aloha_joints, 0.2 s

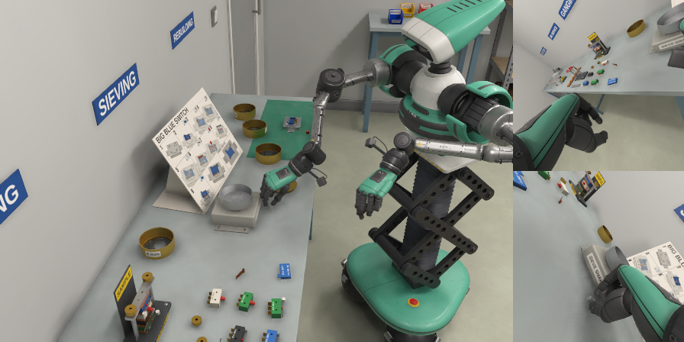R joints 98 3 -111 63 45 -61 73, 675 21 22, 23 -23 -95, 97 10 21, 5, tips 15 32 125, 16 61 126, 6 44 74, -10 40 66, -21 39 59. L joints 129 76 -122 127 51 -71 73, 499 304 125, 10 10 -99, -96 -26 -12, 6, tips 15 -32 124, 15 -62 125, 6 -44 74, -10 -40 66, -21 -39 60. Torso joints 235. Base. Camera 1154 1191 953, -29 -79 -54, -93 36 -2
[2.247, 1.323, -2.138, 2.221, 0.887, -1.242, 1.279, 0.06, 0.015, -0.032, 0.124, 0.015, -0.062, 0.125, 0.006, -0.044, 0.074, -0.010, -0.040, 0.066, -0.021, -0.039, 0.060, 1.703, 0.053, -1.945, 1.102, 0.778, -1.067, 1.278, 0.05, 0.015, 0.032, 0.125, 0.016, 0.061, 0.126, 0.006, 0.044, 0.074, -0.010, 0.040, 0.066, -0.021, 0.039, 0.059, 0.235, 0.000, 0.000, 0.000]

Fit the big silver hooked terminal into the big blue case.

[2.247, 1.324, -2.137, 2.221, 0.887, -1.242, 1.279, 0.06, 0.015, -0.032, 0.125, 0.015, -0.062, 0.125, 0.006, -0.044, 0.074, -0.010, -0.040, 0.065, -0.021, -0.039, 0.060, 1.698, 0.054, -1.946, 1.104, 0.772, -1.065, 1.285, 0.05, 0.015, 0.032, 0.125, 0.015, 0.061, 0.126, 0.006, 0.044, 0.074, -0.010, 0.040, 0.065, -0.021, 0.039, 0.059, 0.235, 0.000, 0.000, 0.000]
